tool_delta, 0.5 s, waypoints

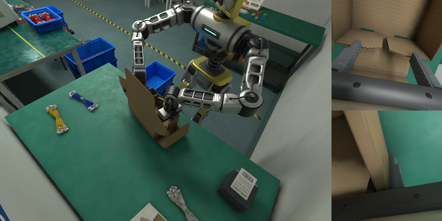R -85 762 647, 0 100 0, -63 0 78, 9. L 75 686 450, 2 100 1, 78 -2 62, 86. Base. Camera 787, 7 79 61, 100 -9 0

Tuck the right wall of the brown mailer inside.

R500502529499499501499 L500495510502500500499 B500500500
